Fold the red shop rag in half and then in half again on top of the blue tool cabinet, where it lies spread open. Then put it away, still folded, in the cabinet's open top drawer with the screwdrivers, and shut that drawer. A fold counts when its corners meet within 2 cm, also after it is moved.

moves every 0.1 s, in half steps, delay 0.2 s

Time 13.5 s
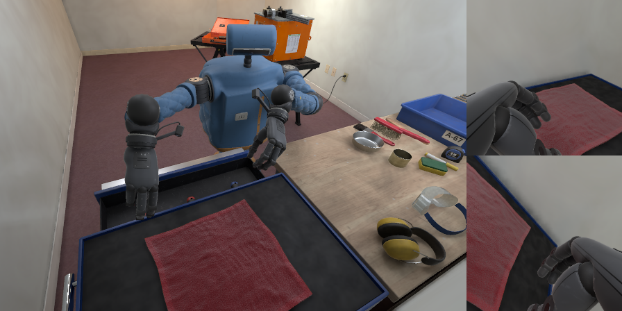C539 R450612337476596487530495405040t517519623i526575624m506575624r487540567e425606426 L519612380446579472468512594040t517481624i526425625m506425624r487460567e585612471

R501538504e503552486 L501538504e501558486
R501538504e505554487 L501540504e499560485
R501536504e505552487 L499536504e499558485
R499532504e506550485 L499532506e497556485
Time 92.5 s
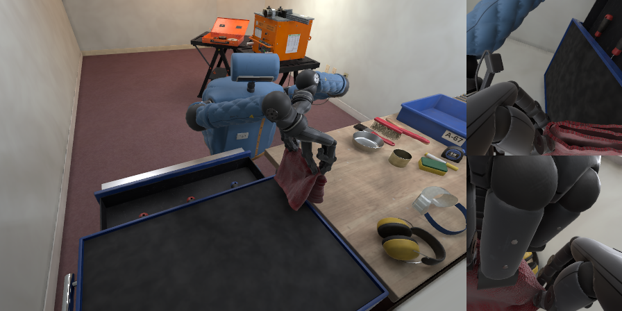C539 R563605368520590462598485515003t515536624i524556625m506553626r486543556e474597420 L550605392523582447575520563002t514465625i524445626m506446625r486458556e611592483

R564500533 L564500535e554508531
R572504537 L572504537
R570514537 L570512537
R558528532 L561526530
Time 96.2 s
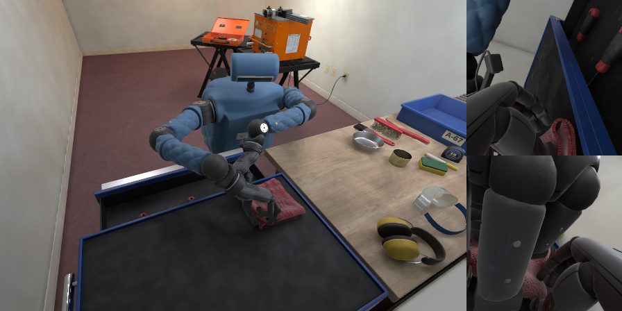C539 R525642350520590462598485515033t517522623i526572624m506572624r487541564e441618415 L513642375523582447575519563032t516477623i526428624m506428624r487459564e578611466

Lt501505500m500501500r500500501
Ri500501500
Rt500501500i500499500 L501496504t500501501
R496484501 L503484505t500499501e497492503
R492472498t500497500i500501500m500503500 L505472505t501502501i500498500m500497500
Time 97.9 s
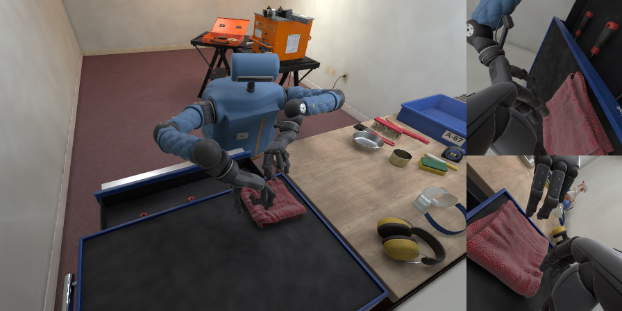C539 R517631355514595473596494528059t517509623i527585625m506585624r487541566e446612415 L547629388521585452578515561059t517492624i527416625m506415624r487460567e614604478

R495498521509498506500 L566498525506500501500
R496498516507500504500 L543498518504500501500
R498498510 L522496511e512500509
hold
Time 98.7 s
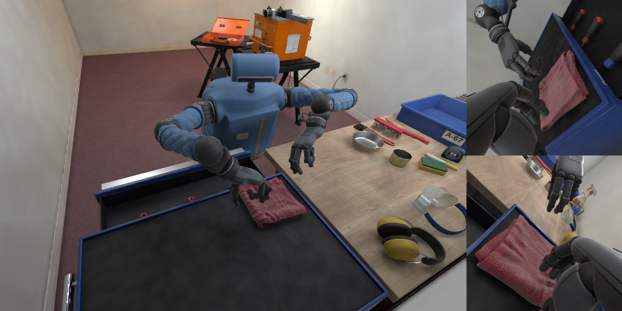C539 R515631360510598481595496530060t517509623i527585625m506585624r487541566e446610416 L565629395519588457578514562060t517492624i527415625m506415624r487460567e626606485

L500498502
hold
L500500502
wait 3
R504510507506500499500t500506500i500495500m500495500
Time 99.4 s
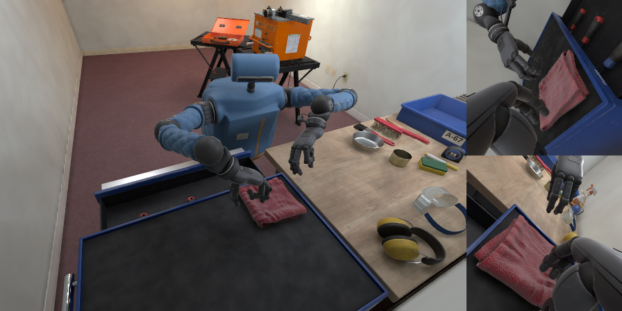C539 R515631360510598481595496530060t517509623i527585625m506585624r487541566e446610416 L564629395519588457578514562060t517492624i527415625m506415624r487460567e626606485

R509524512513502497500
R511532513513502495500t500501500i500499500m500499500
R507532512513502495500t500506500i500498500m500498500
R506528510511502496500t500501500
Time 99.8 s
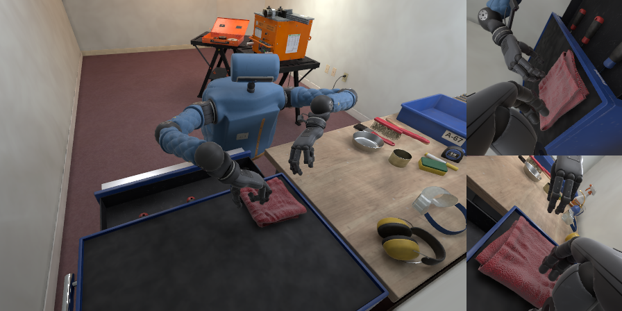C539 R517637362511599488595492529051t517513623i527581625m506581624r487541566e446613415 L564629395519588457578514562060t517492624i527415625m506415624r487460567e626606485

R504524507509500498500t500505500i500497500m500497500
R503522507506500499500t500499500i500499500m500499500
R501520506504500499500
hold
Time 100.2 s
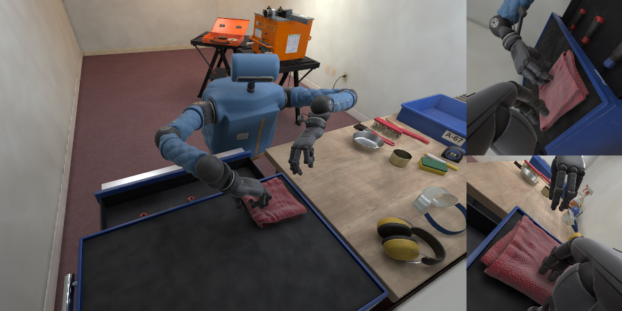C539 R518642363513599495595489528046t517516623i526579625m506579624r487541566e446617414 L564629395519588457578514562060t517492624i527415625m506415624r487460567e626606485

R501502504
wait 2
R500500502
R500502502500500500500
R501504504t500503500i500497500m500498500
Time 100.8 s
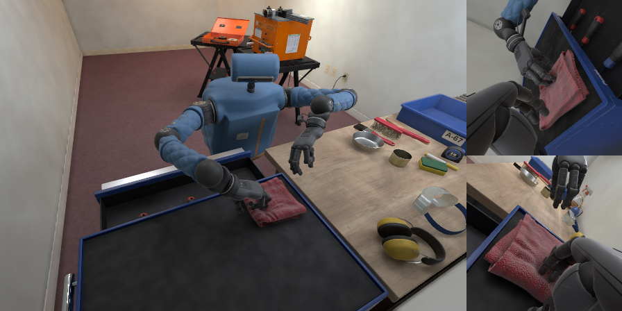C539 R518644363514599497595487527048t517515623i526579625m506579624r487541566e445618414 L564629395519588457578514562060t517492624i527415625m506415624r487460567e626606485

R503504505500500500500t500505500i500495500m500495500
R503502505500502500500
R503502505502504500500t500504500i500495500m500496500
R503502505502504500500t500503500i500495500m500496500
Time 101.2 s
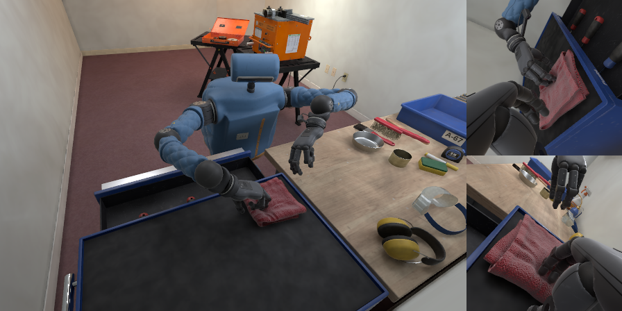C539 R518644363516599497595486527041t517519623i526576625m506575624r487541566e445619414 L565629395519588457578514562060t517492624i527415625m506415624r487460567e626606485

R505502505500504500500t500503500m500496500
R505502505500504500500t500503500i500495500m500496500
R503504505500506500500t500504500i500496500m500496500
R503504505500506500500t500504500i500496500m500496500
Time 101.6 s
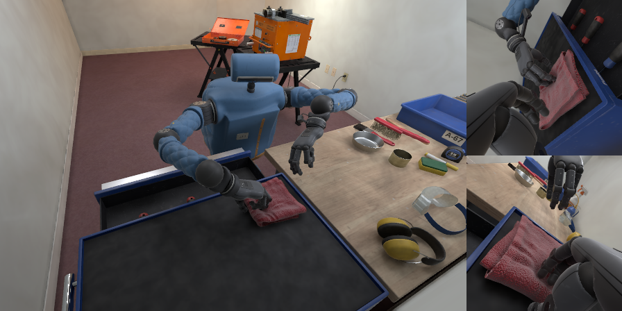C539 R519644364517599498596484523033t517522623i526571624m506571624r487541566e444619414 L564629395519588457578514562060t517492624i527415625m506415624r487460567e626606485

R503504505501506502500t500504500i500496500m500496500
R505504505501506502500t500504500i500496500m500496500
R505506505502508500500t500504500i500496500m500496500
R503506505502510500500t500504500i500496500m500496500
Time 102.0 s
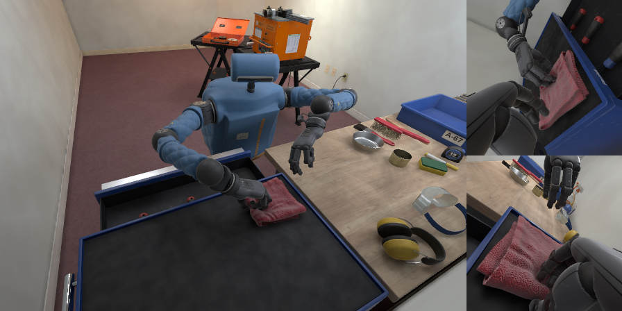C539 R520644365517599498597484519025t517526624i525567624m506568624r487541566e443619414 L564629395519588457578514562060t517492624i527415625m506415624r487460567e626606485

R503506505502510500500t500504500i500496500m500496500
R505506505502508500500t500504500i500496500m500496500
R505506505t500505500i500496500m500496500
R505504505500502502500t500505500i500496501m500496501
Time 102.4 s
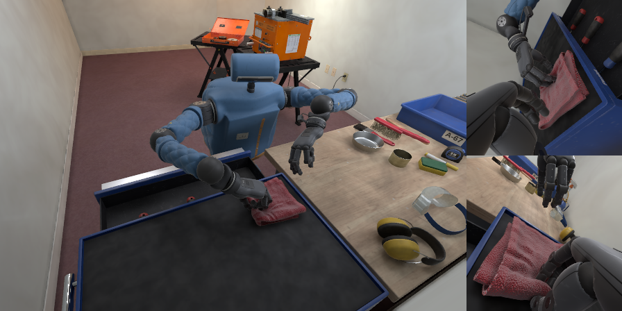C539 R521644365518598498598482512017t517530624i525562624m506564624r487541566e441620415 L564629395519588457578514562060t517492624i527415625m506415624r487460567e626606485

Rt500506499i500496500m500496500
Rt500507499i499495500m500495500
Rt501502500i499493500m500495500
Ri500496500m500495500
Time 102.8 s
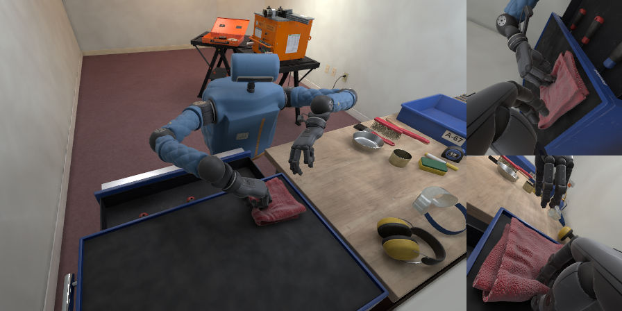C539 R522644365518598498598482511012t516531624i525559625m506560625r487541566e441620415 L564629395519588457578514562060t517492624i527415625m506415624r487460567e626606485

Rt501508498i500495498m500497498
Rt502518495i499491496m500493496r500500498
Rt503525492i499488495m500490495r500500497
Rt503524492i499487495
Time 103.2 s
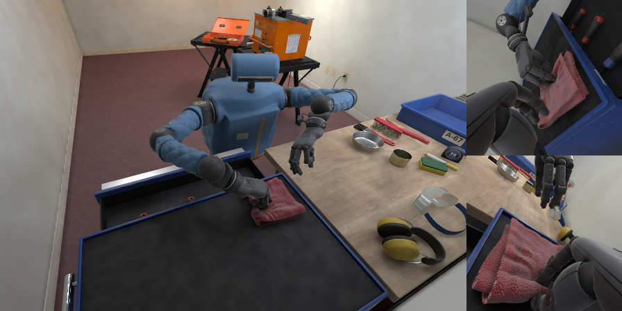C539 R522644366519598498598482511008t516533624i524557626m506558624r487541566e441620415 L564629395519588457578514562060t517492624i527415625m506415624r487460567e626606485

Rm500490496r500500497
Rr500500497
R498504501
R494498501r500500497
R485494494500498502500
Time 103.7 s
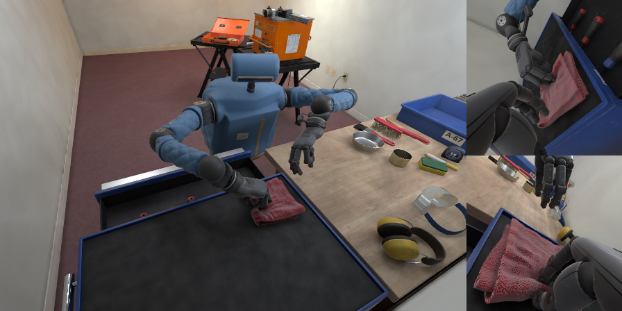C539 R522644366518598498598482511006t516535624i524557625m506557624r487541561e441619415 L564629395519588457578514562060t517492624i527415625m506415624r487460567e626606485

R469490483500494500500r500501497
R454488469
R442488460r500501498
R431490451500506502500r500501499
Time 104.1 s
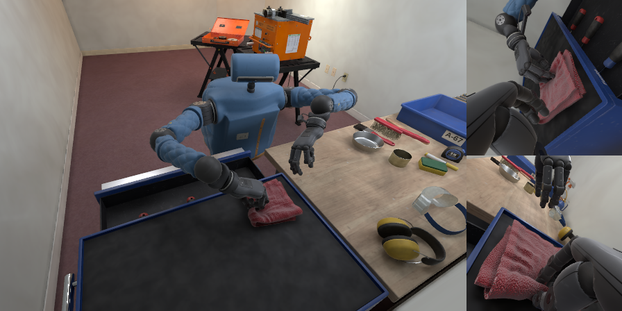C539 R519643363518598499598482513005t516535624i524557625m506557624r487541559e441619415 L564629395519588457578514562060t517492624i527415625m506415624r487460567e626606485

R424494446500514502500r500501499e519490496
R422496445500520500500e517488498
R420496447498526500500
R417496450498530501500
